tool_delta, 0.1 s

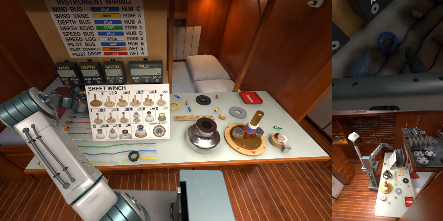R -446 590 664, 49 68 55, 75 1 -67, 66. Base. Head -89 43. Camera 653, 0 68 73, 100 0 0

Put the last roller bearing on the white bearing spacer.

R502500529 B500500500
